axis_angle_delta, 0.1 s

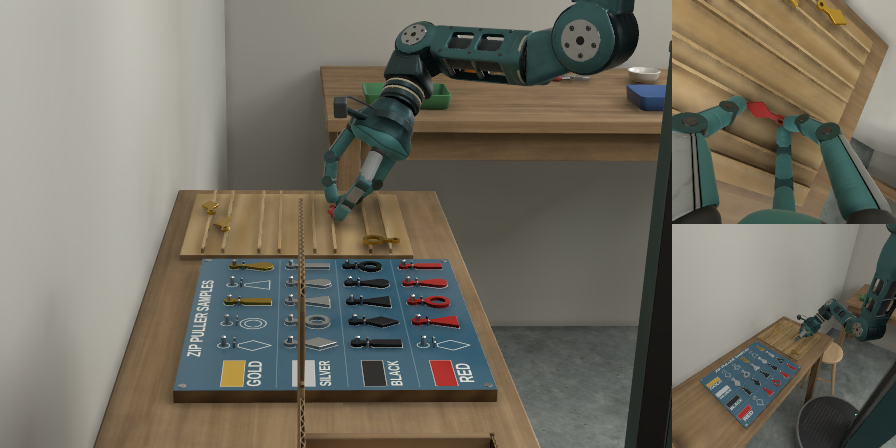R 395 -88 831, 52 0 -85, 3 -100 2, 33, tips 0 -58 153, 7 4 152, -7 4 152. Base. Camera 461 1393 1302, -4 -94 -33, -100 4 2

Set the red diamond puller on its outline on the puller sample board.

position: 0.0 0.4 0.0; gripper: 1.5; thumb: 0.0 0.5 0.0; index: -0.3 -0.2 0.0; middle: 0.3 -0.2 0.0
base: 0.0 0.0 0.0
